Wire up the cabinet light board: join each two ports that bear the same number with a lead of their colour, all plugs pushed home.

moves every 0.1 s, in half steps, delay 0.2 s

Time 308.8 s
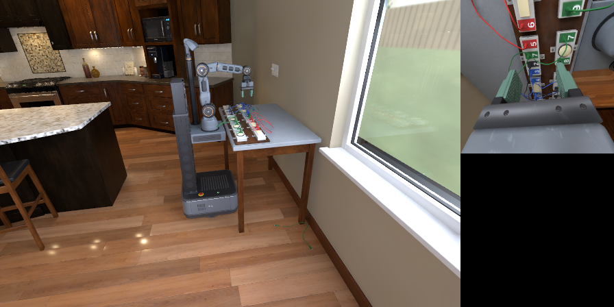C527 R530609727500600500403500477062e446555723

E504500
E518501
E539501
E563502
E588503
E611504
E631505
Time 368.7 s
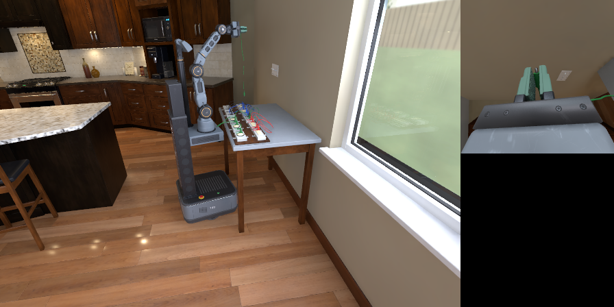C527 R530489750593503536506597475011e435555715

hold
hold
hold
hold
hold
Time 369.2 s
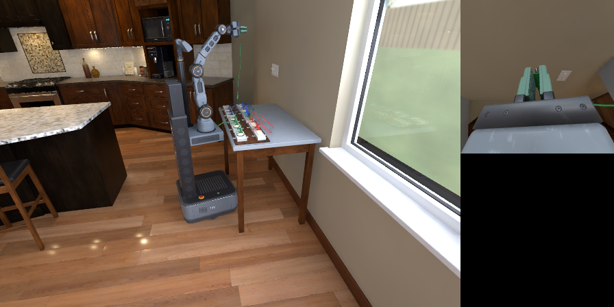C527 R530489750593503536506597475011e435555715

hold
hold
hold
hold
hold
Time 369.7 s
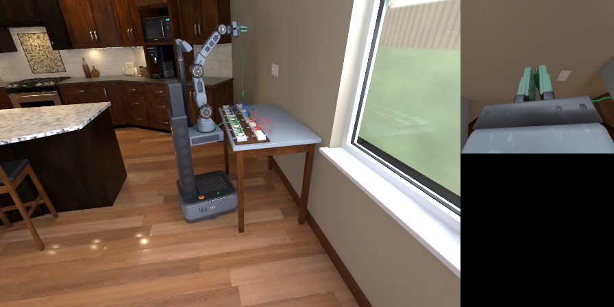C527 R530489750593503536506597475011e435555715

hold
hold
hold
hold
hold
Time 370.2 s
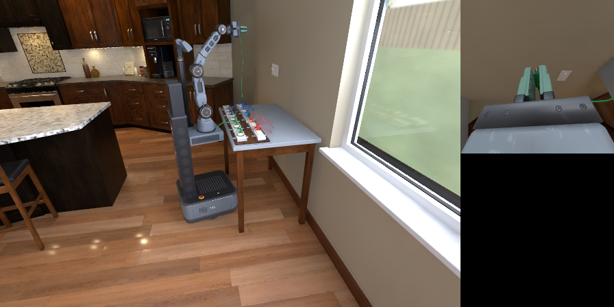C527 R530489750593503536506597475011e435555715

hold
hold
hold
R511500501500502500500
R525502498498504499500
